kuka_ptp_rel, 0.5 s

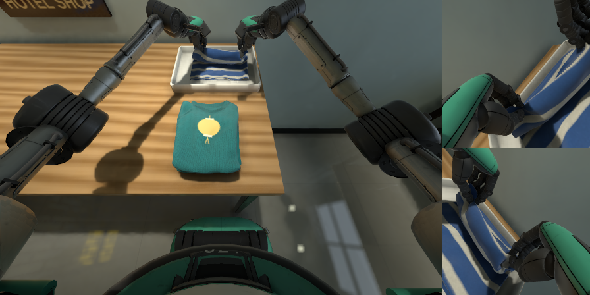R joints 74 22 -48 72 39 -53 13, 753 -82 885, 32 7 -95, 87 38 32, 0, tips 17 48 121, 21 60 126, 4 54 124, -13 51 122, -28 53 109. L joints 79 16 -51 57 42 -46 8, 790 79 871, 32 -7 -94, -87 37 -33, 0, tips 17 -46 122, 22 -59 126, 4 -57 125, -13 -52 121, -28 -54 109. Torso joints 166. Base. Head 0 48. Camera 172 0 1189, 48 0 -88, 0 -100 0

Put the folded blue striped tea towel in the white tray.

R: PTP_REL {A1 -0.23, A2 -1.19, A3 -0.13, A4 -2.94, A5 4.49, A6 -5.46, A7 -1.32}
L: PTP_REL {A1 1.31, A2 -1.98, A3 0.49, A4 -4.37, A5 4.79, A6 -6.54, A7 -2.42}
